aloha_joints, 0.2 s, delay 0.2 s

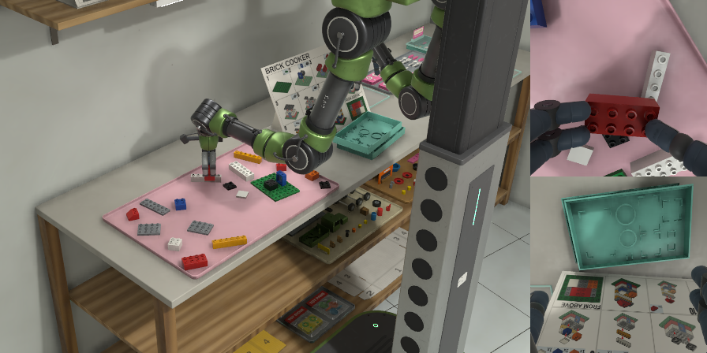R joints 16 6 115 -38 -102 -126, 463 -400 997, 0 0 -100, -9 100 0, 126, tips 0 -75 146, 12 74 147, -12 74 147. L joints 5 12 82 32 -68 126, 593 208 848, 1 0 -100, 72 -70 1, 44, tips 0 30 129, 12 -31 131, -12 -30 131. Torso joints 701. Base. Camera -833 1528 2034, 57 -63 -53, -74 -68 1
[0.080, 0.211, 1.433, 0.550, -1.186, 2.198, 0.35, 0.000, 0.030, 0.129, 0.012, -0.031, 0.131, -0.012, -0.030, 0.131, 0.280, 0.108, 2.013, -0.662, -1.774, -2.195, 1.00, 0.000, -0.075, 0.146, 0.012, 0.074, 0.147, -0.012, 0.074, 0.147, 0.701, 0.000, 0.000, 0.000]

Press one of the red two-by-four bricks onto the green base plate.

[-0.084, 0.135, 1.523, 0.686, -1.490, 1.806, 0.23, 0.000, 0.020, 0.125, 0.012, -0.022, 0.129, -0.012, -0.023, 0.129, 0.280, 0.109, 2.012, -0.661, -1.773, -2.194, 1.00, 0.000, -0.075, 0.146, 0.012, 0.074, 0.147, -0.012, 0.074, 0.147, 0.701, 0.000, 0.000, 0.000]
